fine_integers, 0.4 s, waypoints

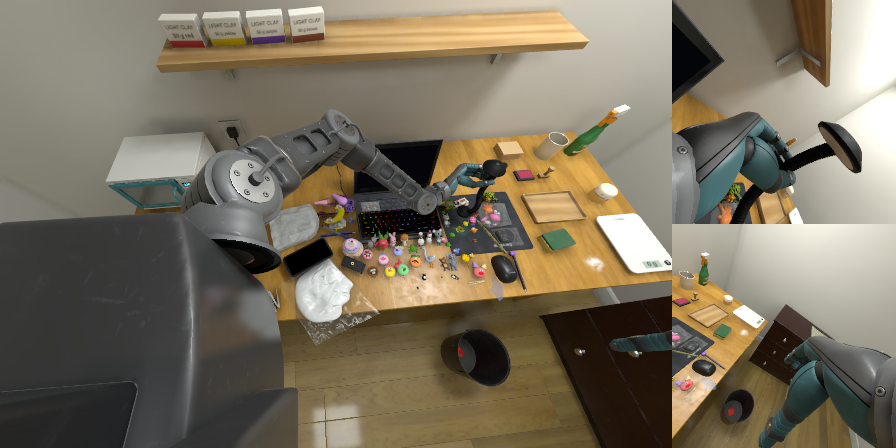R 609 38 445, 0 0 -100, 100 0 0, 96, tips 15 -12 123, 21 106 124, 4 106 125, -13 107 122. L 671 495 213, 95 -29 11, -28 -96 -4, 13, tips 15 -30 124, 21 -58 126, 4 -58 125, -13 -56 122. Base. Camera 164 63 806, 3 46 -89, 100 -7 0
60926,3763,44483,-22202,-22210,0,9600,1492,-1201,12307,2112,10563,12425,394,10632,12533,-1256,10667,12163,67138,49457,21294,19541,-3236,21896,1278,1507,-3011,12438,2147,-5785,12551,388,-5792,12539,-1254,-5642,12185,0,0,0

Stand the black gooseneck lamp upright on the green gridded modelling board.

60949,3746,52969,-22206,-22217,3,9600,1492,-1200,12307,2112,10562,12425,393,10631,12533,-1256,10666,12164,67157,49432,29822,19535,-3227,21900,0,1683,-4822,11850,2062,-4711,12156,423,-5397,12309,-1206,-5256,12025,-1,1,0
